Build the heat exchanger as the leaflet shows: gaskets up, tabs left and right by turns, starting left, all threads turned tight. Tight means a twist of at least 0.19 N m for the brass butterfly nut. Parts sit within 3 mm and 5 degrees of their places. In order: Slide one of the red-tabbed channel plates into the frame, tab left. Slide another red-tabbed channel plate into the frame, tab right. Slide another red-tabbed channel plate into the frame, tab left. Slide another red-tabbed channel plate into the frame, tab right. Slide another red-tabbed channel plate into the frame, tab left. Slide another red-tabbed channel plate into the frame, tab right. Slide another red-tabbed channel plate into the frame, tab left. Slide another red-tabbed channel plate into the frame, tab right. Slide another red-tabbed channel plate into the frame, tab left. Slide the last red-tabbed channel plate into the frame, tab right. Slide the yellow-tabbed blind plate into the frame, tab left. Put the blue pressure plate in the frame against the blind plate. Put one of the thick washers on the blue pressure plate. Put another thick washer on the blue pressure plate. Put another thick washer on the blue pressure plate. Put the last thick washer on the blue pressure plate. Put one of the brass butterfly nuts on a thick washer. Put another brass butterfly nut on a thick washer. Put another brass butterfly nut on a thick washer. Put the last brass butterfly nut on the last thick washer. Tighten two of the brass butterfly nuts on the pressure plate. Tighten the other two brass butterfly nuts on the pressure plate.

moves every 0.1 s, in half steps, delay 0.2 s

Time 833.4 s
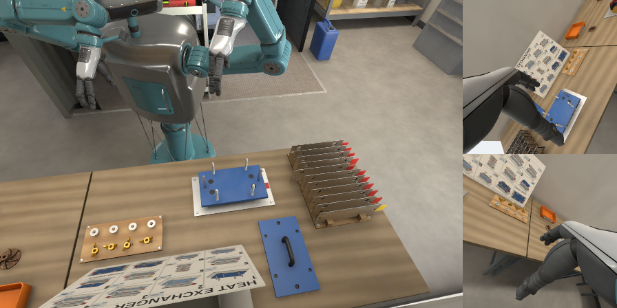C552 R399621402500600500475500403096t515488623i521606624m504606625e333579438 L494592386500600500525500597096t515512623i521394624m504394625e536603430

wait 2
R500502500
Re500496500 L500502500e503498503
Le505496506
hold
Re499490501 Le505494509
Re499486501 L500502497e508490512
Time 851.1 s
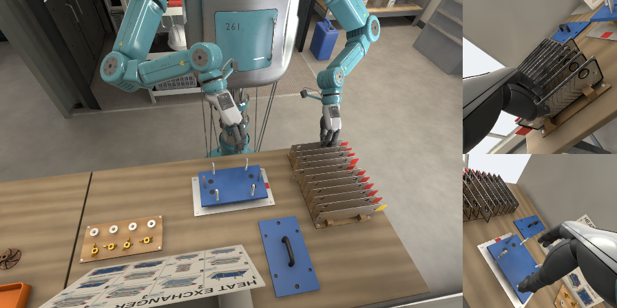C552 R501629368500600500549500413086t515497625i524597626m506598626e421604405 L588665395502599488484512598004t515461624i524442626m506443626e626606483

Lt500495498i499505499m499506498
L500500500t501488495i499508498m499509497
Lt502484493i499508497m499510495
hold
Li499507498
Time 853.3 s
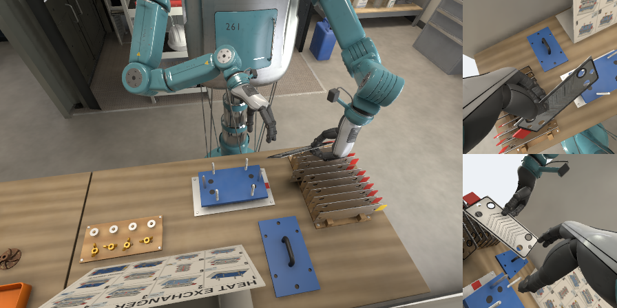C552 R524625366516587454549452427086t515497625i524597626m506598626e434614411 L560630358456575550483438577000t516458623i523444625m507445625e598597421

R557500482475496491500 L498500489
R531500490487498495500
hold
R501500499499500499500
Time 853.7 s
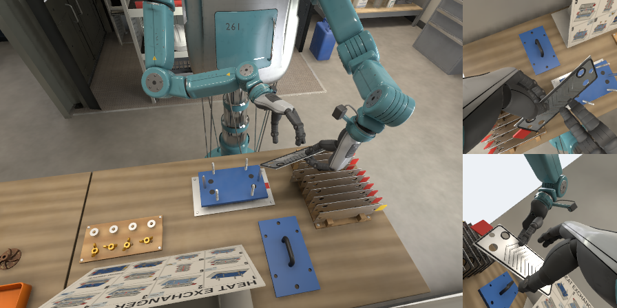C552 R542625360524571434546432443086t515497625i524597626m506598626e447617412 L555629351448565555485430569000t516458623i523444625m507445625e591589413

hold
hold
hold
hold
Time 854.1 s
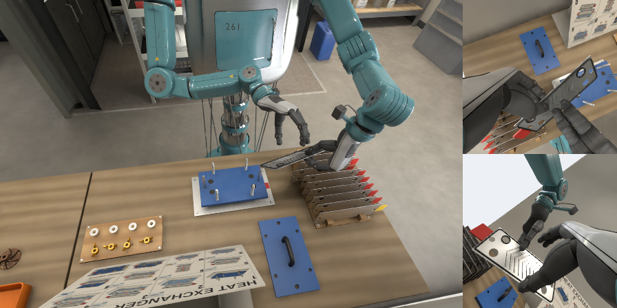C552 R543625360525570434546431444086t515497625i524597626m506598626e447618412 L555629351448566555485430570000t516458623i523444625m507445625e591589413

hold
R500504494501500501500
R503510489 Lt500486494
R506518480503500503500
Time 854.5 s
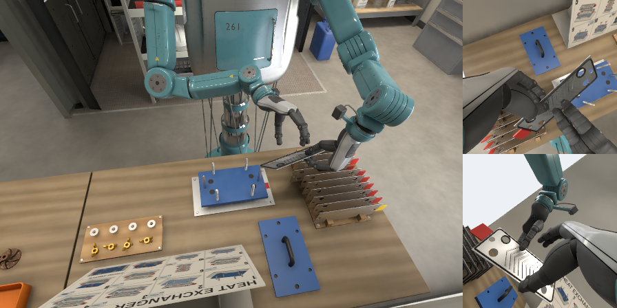C552 R543625360525571434546431444086t515497625i524597626m506598626e447617412 L556629351448566555485430570000t516458623i523444625m507445625e591589413

R509524475504500504500
R509526475
R506522478500500503500
R505516485 L500498500
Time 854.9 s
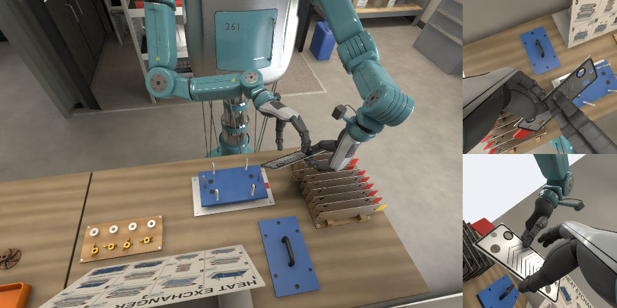C552 R545629355523573435547433442086t515497625i524597626m506598626e449617411 L556629351448566555485430570000t516458623i523444625m507445625e591589413

R503508492
R502504496
hold
hold
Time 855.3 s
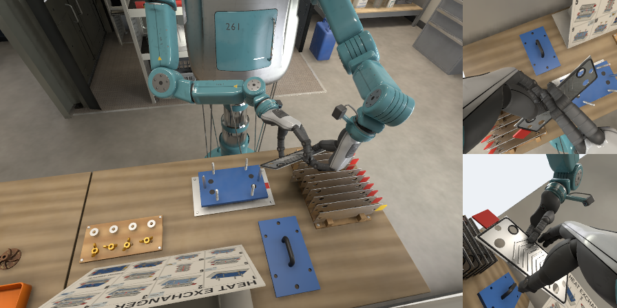C552 R546632353522573435548434443086t515497625i524597626m506598626e450617411 L556629351448566555485430570000t516458623i523444625m507445625e591589413

hold
Rt500501500i500499500m500499500
Rt500506500i500493500m500493500
Rt500510500i500489500m500489500
Rt500510500i500490500m500490500
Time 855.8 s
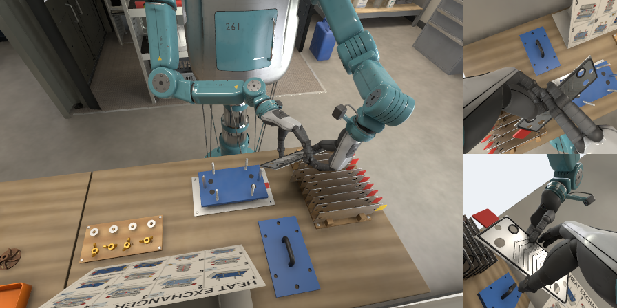C552 R546632352522573435548434443082t515499625i523595626m506596626e450617411 L556629351448566555485430570000t516458623i523444625m507445625e591589413

Rt500502500i500501500m500500499
Rt500509501i500498501m500498500
Rt500517500i500494500m500494499
Ri499492500
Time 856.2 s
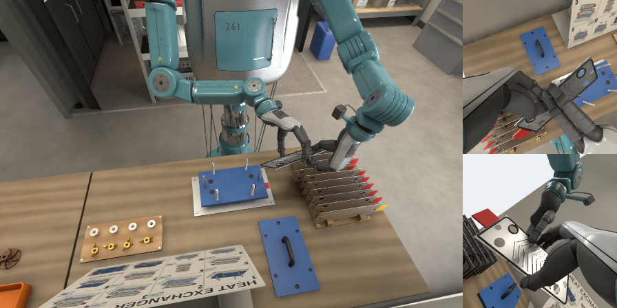C552 R546632352522573435548434443073t515503625i524591626m506591625e450617411 L556629351448566555485430570000t516458623i523444625m507445625e591589413

Rt501517499i499490500m500491499
Rt501517499i499489500m500490499
hold
hold
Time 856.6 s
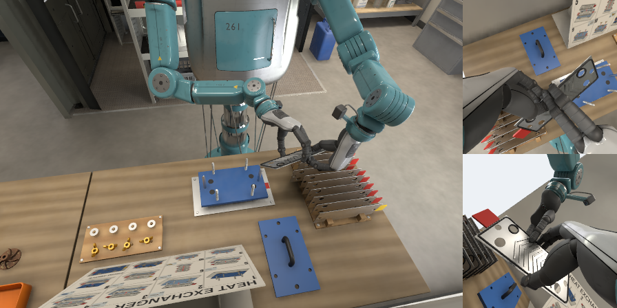C552 R545632352522573435548434443071t515505625i523590625m506590625e450617411 L556629351448566555485430570000t516458623i523444624m507445625e591589413

hold
L500502500t500492497i499505498m499504498
Lt500499500i500501500m500501500
Lt500501500i500499500m500499500
L500498500t500501500i500498500m500498500
Lt500501500i500498500m500498500
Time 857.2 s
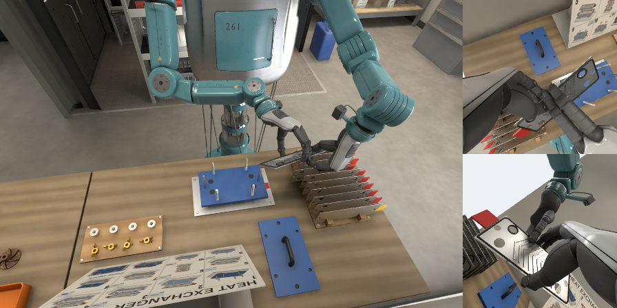C552 R546632352522573435548434443071t515504625i523590625m507590625e450617411 L556629351448566555485430570000t516459624i524444625m506445625e591589413

L503496497t500502500i500497500m500497500
R499500501 L510488490t500502500
R493500501503502500500 L520480486496502498500t500504500m500498500
R475506499513508502500 L535482497486502491500t500504500m500498500
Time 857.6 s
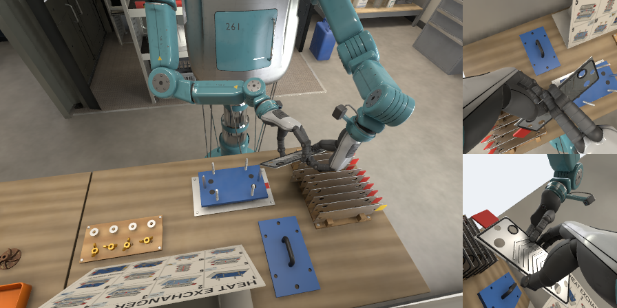C552 R545632352522573435548434443071t515504625i523589625m507590625e450617411 L556628351448566555485430570005t515461624i524440625m507442625e591588412

R452514499524512502500e475496496 L549490517475504485500t500504500
R436518500532516502500e465494495 L548508542467504479500
R428520499537520504500e465494498 L542524559462506478500t500502500
R424522498539522504500e468494498 L539532568461506476500
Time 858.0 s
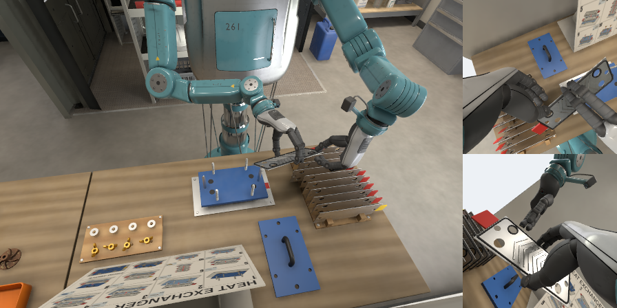C552 R538634352518580443545442432071t515504625i523589625m507590625e445616410 L564626352455576546481441579011t515465624i524439625m507439625e601593420

R408528496547526503500e462492497 L547538579454508472500
R394534496555530503500e458490496 L552546593446510466500
R397540496554530504500e462490497 L555552602442510464500
R415544498545524504500e472492499 L555556605442510464500
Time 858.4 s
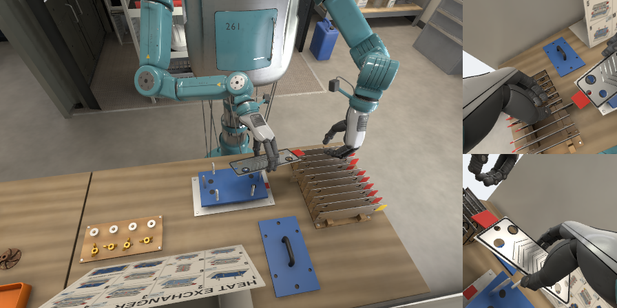C552 R523640353509593465534464413071t515504625i523589625m507590625e439615410 L574633364471593524476468592013t515467624i524439625m507439625e614601437

R442540497531516504500 L547562593449510469500
R470530498516510502500 L533574570461508476500
R490518498504504502500 L520572542476506484500
L508558517
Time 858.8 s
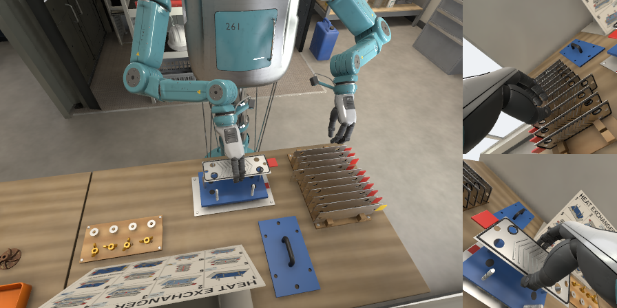C552 R503649353502600497518497402071t515504625i523589625m507590625e432614410 L587647385499598481482518597013t515467624i524439625m507439625e629602477

R501502499 L503536503497500497500
L500516500
hold
hold
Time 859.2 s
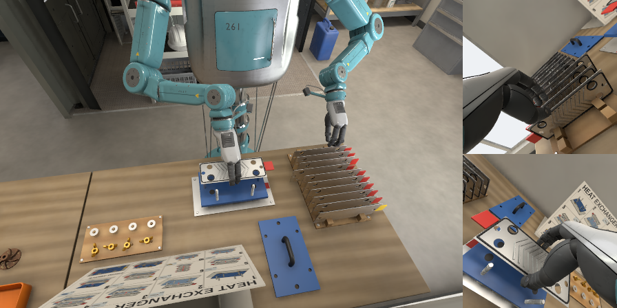C552 R503651353502600498517498401071t515504625i523589625m507590625e432614411 L589658388504596474484526595013t515467624i524439625m507439625e627604482

hold
R500500500501500499500t502519499i500491500 L501506499
R499502499500500497500 L501514501
R499510499500498497500 L500526506
R499516499500498497500 L498532507501498501500e493508501
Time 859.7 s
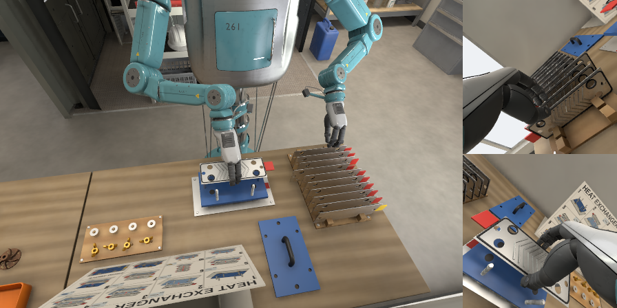C552 R503651353502600498517498401071t515504625i524590625m507590625e432614410 L589658389504596474484526595013t515467624i524439625m507439625e627605482

R499526499 L498528504506498500500
R499534499500500497500 L499520501510500502500t500499500i500501500m500502500
R500542500 L501512499517500503500t500497500i500503500m500504500
R500546500 L503504494521500502500m500505500
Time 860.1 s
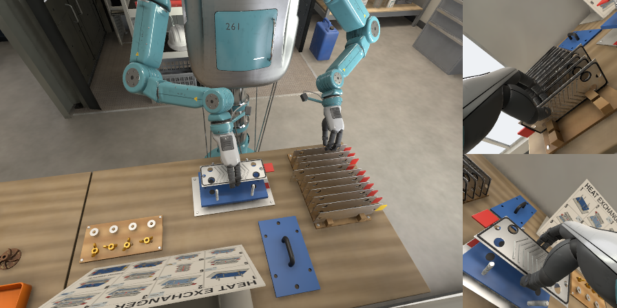C552 R503656352504600498518498402070t516504624i524590625m507590625e432615412 L589664390504597477483524596013t515467624i524439625m507439625e626606481

R501544501 L503498494517500503500t500497501i500498501m500499500
R500538500t500516499i499485500m499492500 L500498497510500502500t500497501
R500528500t500509500i500490500m500496500 Lt500496500i500497500
R500516500t499505500i500492500m500499500 Lt500494500
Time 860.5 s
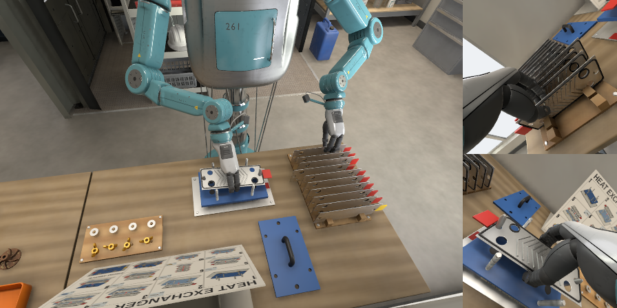C552 R503665353505600498518498402058t516512624i524588625m506582624e432618415 L589665389502599489483512598008t515464624i524440625m507441625e627605477

Rt499503500i500494500m500502500 L500500500501500501500t500498499i500502499m500501500
Rt500502500m500503500 Lt500494498i500505499m500503499
Rt500502500i500495500 L501500499t501488495i499509498m499507497
Rt500501500i500496500 Lt502484493i498509497m499509496
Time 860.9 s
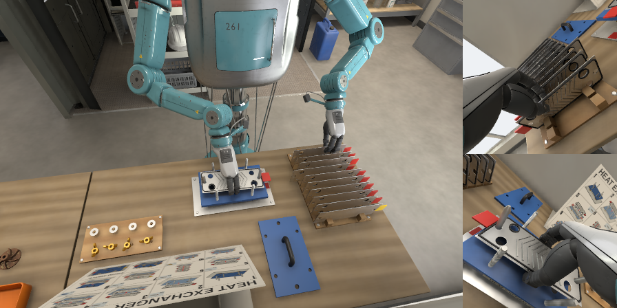C552 R503668353505600498518497402060t516510624i524587625m506581625e433618416 L589665389501599490483510598004t516459624i524439625m507441625e627605476

Rt500501500i500497500 Li499507498
Rt500501500i500499500
Rt500501500i500501500 Li499507498
Rt500499500i500501500m500501500
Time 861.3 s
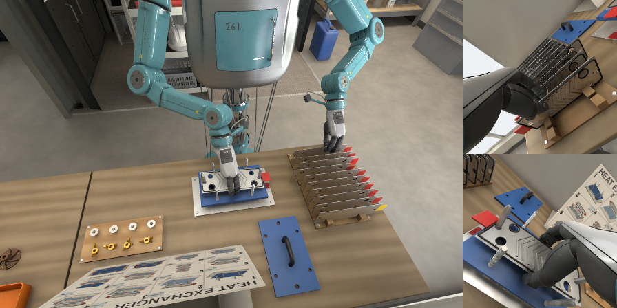C552 R503668353505600498518498402062t516508624i524588625m506583625e433618416 L589665389501600490483510598000t516456623i524443625m506443624e627605476

Rt500498500i500502500m500502500
Rt500497500i500502500m500503500
Rt500494500i500505500m500508500
R500500500t500489500i500511500m500512500
Ri499507500m500511500
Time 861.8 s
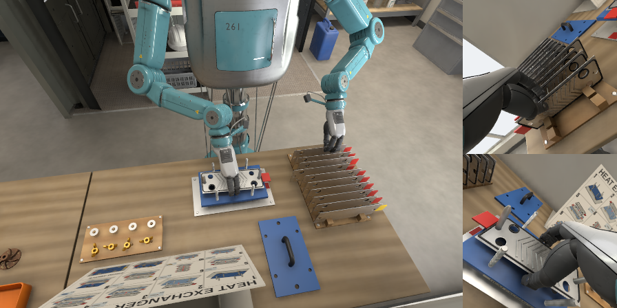C552 R503668353505600498518497402070t515505624i524592625m506587625e433618416 L589665389501599490483510598000t516456623i524443625m506443624e627605476

hold
Ri500498500
hold
Lt501487494m500507497
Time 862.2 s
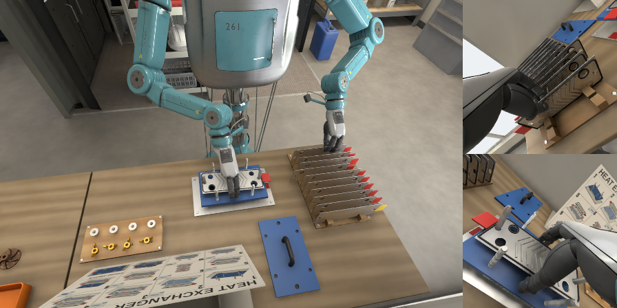C552 R503668353505600498518497402088t515495624i524598625m506598625e433618416 L589665389501600490483510598000t515456623i524443625m506443624e627605476

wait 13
R500480500
R499456499
R495428491e488478476
R486412483500500503500e485470467
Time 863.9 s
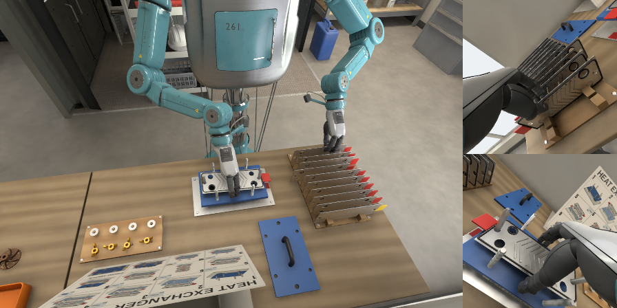C552 R503664352505600498518497402088t515495624i524598625m506598625e432617415 L589665389501599490483510598000t515457623i523443625m507443624e627605476

R466428461501500504500e483466467
R447460440503502506500e481466471
R442492436503502506500
R449516446503500506500
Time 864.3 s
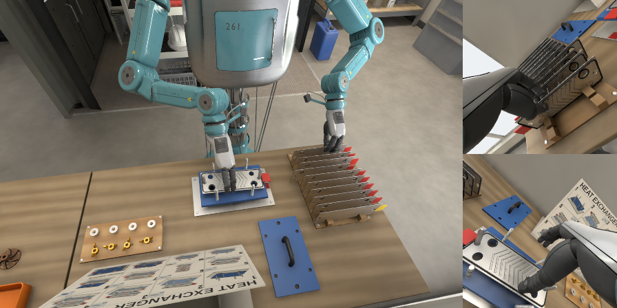C552 R496650345502600499517498401088t515495624i524598625m506598625e428610408 L589665389501599490483510598000t515457623i523443625m507443624e627605476

R470534468
R486544485
R497546497
R500540500 Lt501487495i499508497
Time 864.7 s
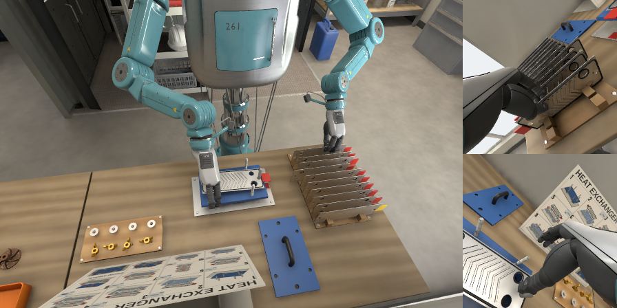C552 R489654337500600500517500401088t515495624i524598625m506598625e427609407 L589665389501600490483510598000t515457623i523443625m507443624e627605476

R501532501
R501522501
R500516500
R500510500
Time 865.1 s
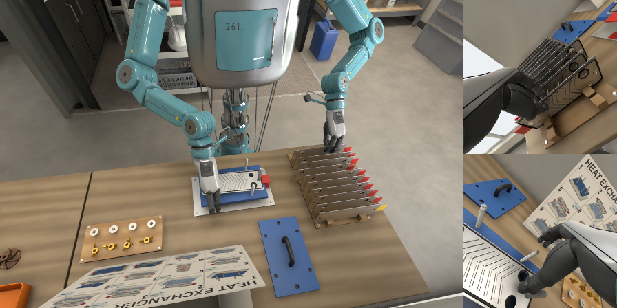C552 R489662337500600500517500401088t515495624i524598625m506598625e429611409 L589665389501600490483510598000t515457623i524444625m507443624e627605476

R499490501
R499464501
R499438499
R501426499
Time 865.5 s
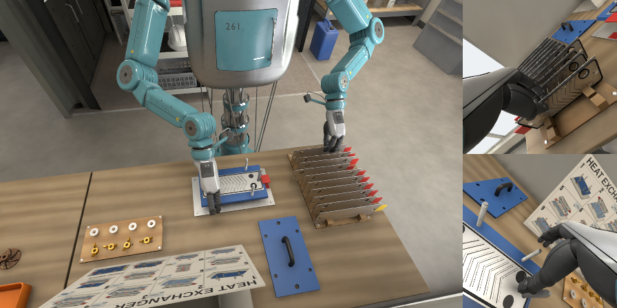C552 R489662337500600500517500401088t515495624i524598625m506598625e429611409 L589665389501600490483510598000t515457623i524444625m507443624e627605476

R501438499
R500460500
R499480501
hold
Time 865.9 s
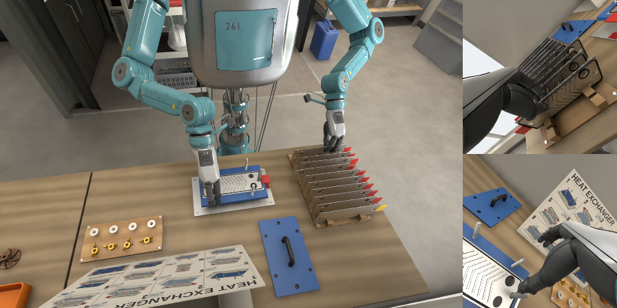C552 R489648337500600500517500401088t515495624i524598625m506598625e427608406 L589665389501599490483510598000t515457623i524444625m507443624e627605476

R500500500 Lt502487495m499505498
Re497494494
hold
hold
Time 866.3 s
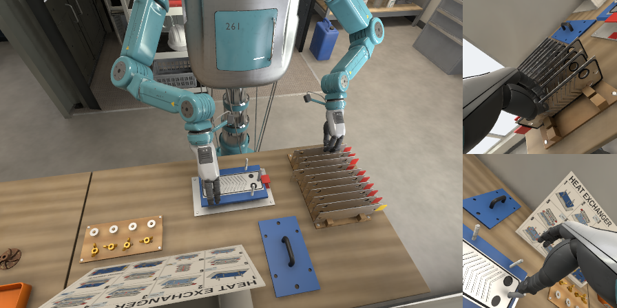C552 R489647337500600500517500401088t515495624i524598625m506598625e426607405 L589665389501600490483510598000t516457623i524444625m506443624e627605476

R506494500504510496500 L500490500503500500500
R514486500509522489500 L501476499506500500500
R525474501515540478500 L500452497510500502500
R534466501521556469500 L499428496514500503500
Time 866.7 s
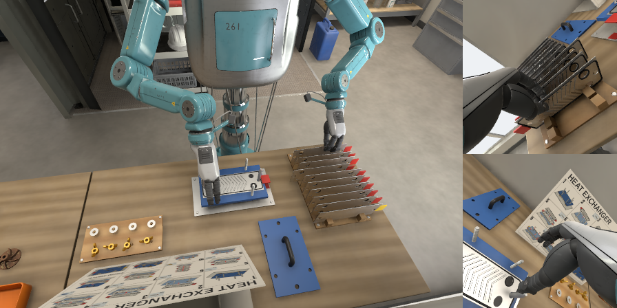C552 R490646337504600503510503400088t515495624i524598625m506598625e428607405 L589663389501600492483508598000t516457623i524444625m506443624e627604475

R538462503525564465500 L493408493513496505500
R539462504527568464500 L482400487508490509500
R539462504527568464500 L457416469508474520500e476514437
R541462505527568464500e548494487 L432440449508456531500e444544415
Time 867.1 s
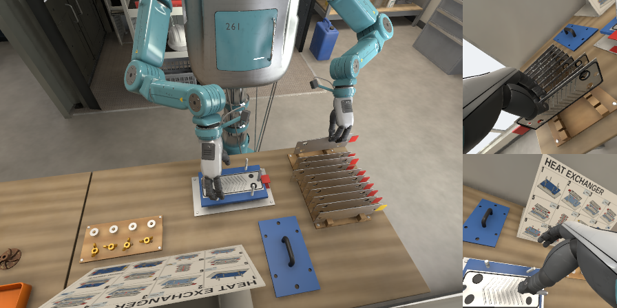C552 R499638338532594512468523408088t515495624i524598625m506598625e440609403 L587645388497600500479499598000t516457623i524444625m506443624e630600469

R541462505527568464500e526480478 L413460434509444538500e415558401
R541462505527568464500e511470473 L403472429510438543500e395556401
R539462507527568464500e508472476 L397476429509436544500e387544409
R538466508524564467500e508478482 L397478429509434544500e384530417
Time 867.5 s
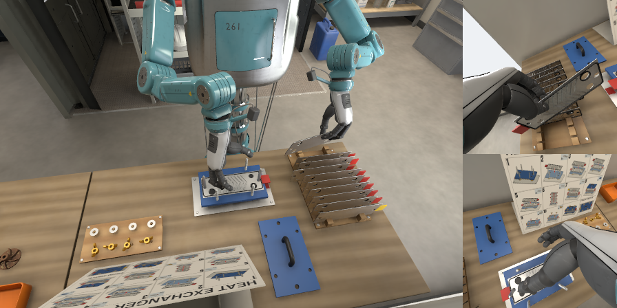C552 R508630339557582508441548435088t515495624i524598625m506598625e446607401 L572636377475597501451486586000t516457623i524444625m506443624e620608454

R529474508518548475500e503482486 L396478430509434544500
R520482503512530483500e499486490 L397478432509436544500e392500435
R508492500506514492500e497492494 L399478433507438543500e421478437
R503498500503504497500 L407480439507442540500e447464440
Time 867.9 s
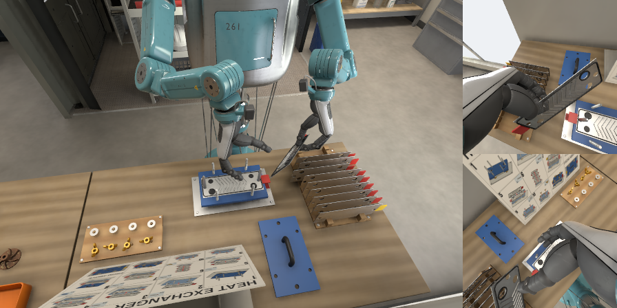C552 R516623340573568493434569470088t515495624i524598625m506598625e448602397 L549631361447584488425460553000t516457623i524444625m506443624e595614436

L431486456506456530500e467466457
L454490472502472520500e482476473
L479494487501486510500e493490487
L496498496500494503500t501487495i498508496e500498497
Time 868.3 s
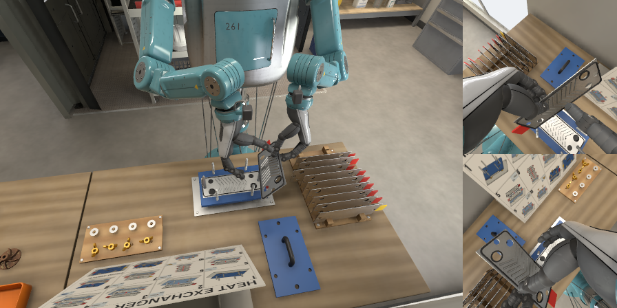C552 R516622340575566491434571474088t515495624i524598625m506598625e447601396 L530627348435569469424438521000t516457623i524444625m506443624e581607423

hold
hold
R504506502497502500500
R511510503496506498500
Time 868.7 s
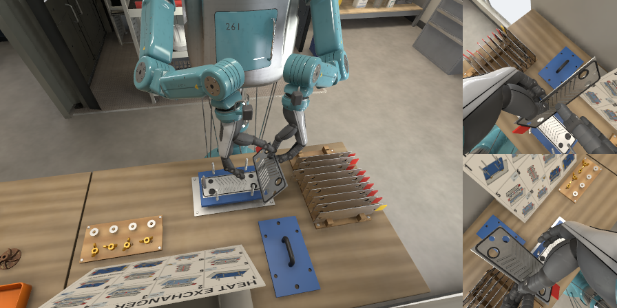C552 R516622340575566491434571473088t515495624i524598625m506598625e447601396 L530627348435568467425437518000t516457623i524444624m506443624e581607422

R521518502493508498500e504504504
R528522501492508500500e503500500 L501498501499500501500
R527524499494508500500e508500500
R524520499496506498500 L500500500
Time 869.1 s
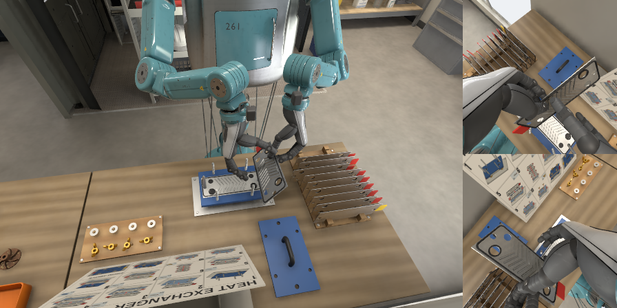C552 R520626340574565485434570473088t515495624i524598625m506598625e448602396 L530626348435568467425437519000t516457623i524444624m506443624e581607422

R517514498
R510508499
hold
R500502500
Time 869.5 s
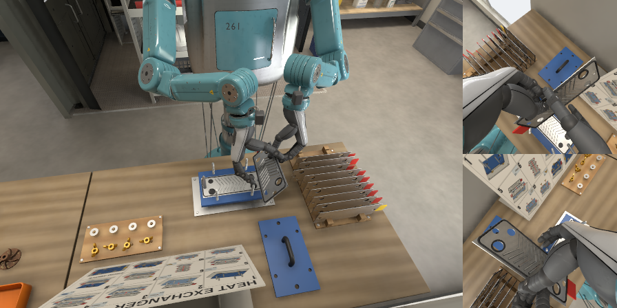C552 R524629339574564481433570474088t515495624i524598625m506598625e451602397 L530627348434568467425437519000t516457623i524444624m506443624e581607422

hold
hold
R501498499499496499500
R501498499497494500500t500504500i500496500m500496500
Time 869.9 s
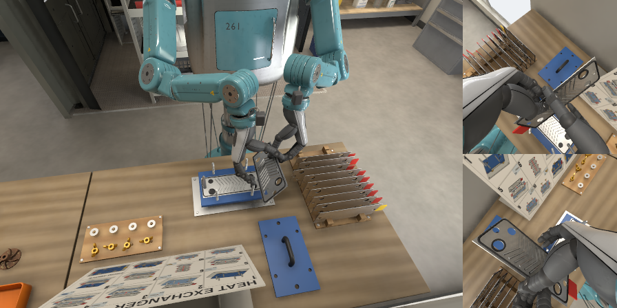C552 R524629339574564481433570474088t515495624i524598625m506598625e451602397 L530627348434568467425437519000t516457623i524444624m506443624e581607422

R501500499497494500500t500510500i500491500m500491500
Rt500503500i500498500m500498500
Rt500509501i500496501m500495501
Rt500501500i500495500m500495500
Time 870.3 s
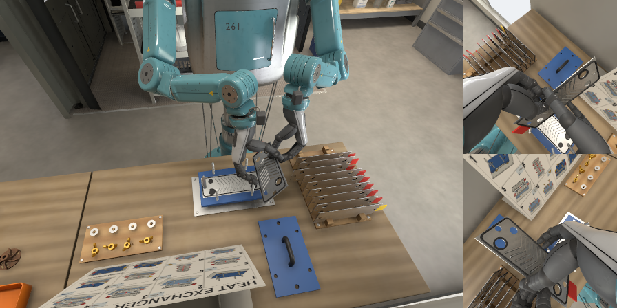C552 R525629339575564483435570470075t516502624i524592625m506592625e450602397 L530626348434568467425437519000t516457623i524444624m506443624e581607422

Ri500495500m500495500
Rt500506500i499500500m500498500
Rt500515501i499498501m500497500
Rt501522500i499494501m500493500
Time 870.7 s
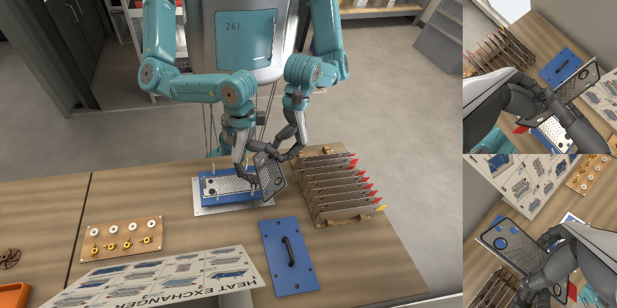C552 R524629339575564483435570470073t515502624i524590625m506590625e450602397 L530626348434568467425437519000t515457623i524444624m506443624e581607422

Ri500492500m500492499
Ri500490500m500490499
Rt500518499
Ri499491500
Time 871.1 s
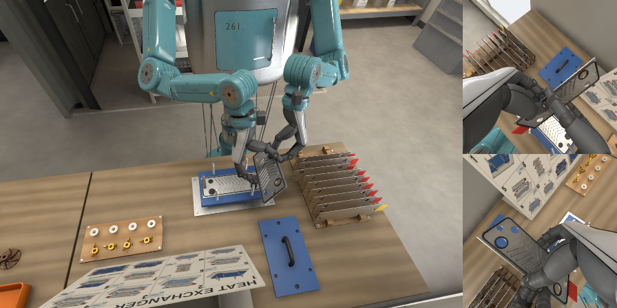C552 R525629339575564483435570470071t516505625i524591626m506590625e450602397 L529627348434568467425437519000t515457623i524444624m506443624e581607422

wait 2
L500500500t500494498i499505499m500502499
L500502500t499500500i500501500m500501500e510494496
L500500500t500501500i500499500m500499500e513490493
Lt500501500i500498500m500498500e513490493
L500498500t500501500i500498500m500497500
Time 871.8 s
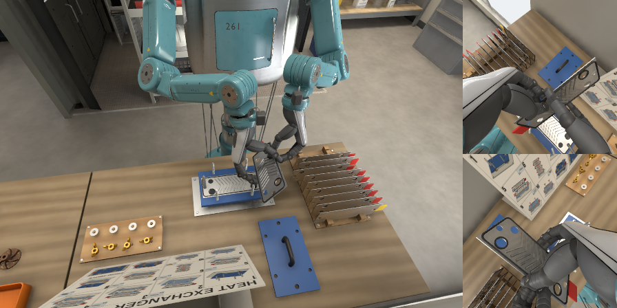C552 R524629339575564483435570471071t515505625i524591625m506590625e450602397 L530627348435568467425437519000t515458624i524443625m506443625e583606422

L501496501t500502500i500498500e513490496
L511488506e527482494
R497500503 L524480511500502497500m500501500e541478494
R493506507497490506500 L542480521497510491500e557476502
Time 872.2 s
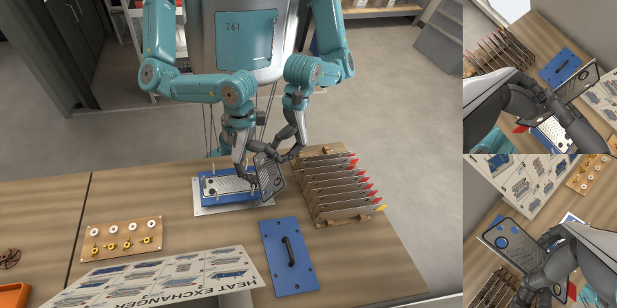C552 R524629339575564483435570470071t515505625i524590625m506590625e450602397 L530626348435568467425437519005t515460624i524440625m506440625e586604421

R486510508493478513500 L559484530495518483500t500504500m500501500e568480513
R480512511487462524500 L574504540491532470500t500505500m500499500
R476516515481446532500 L581524545486546459500t500505501i500500501
R471520516478438538500 L585536546484552451500m500499501
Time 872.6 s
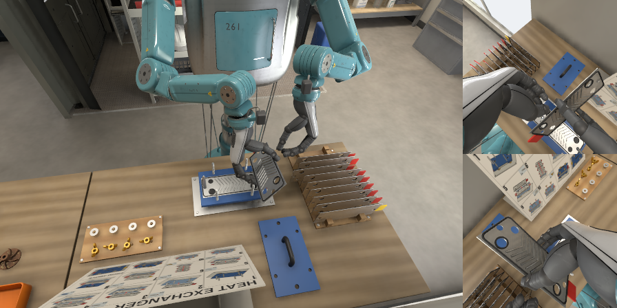C552 R522631341573568489434564461071t515505625i524590625m506590625e447602397 L540623353438573471422445528008t515463624i524440625m506441625e600600424

R471522519478436538500 L585540549483554450500m500499501
R474522519478436538500e462480492 L585542549483554450500
R474522519478434538500 L585544549483554450500
R473522520479434539500 L585544552483556450500
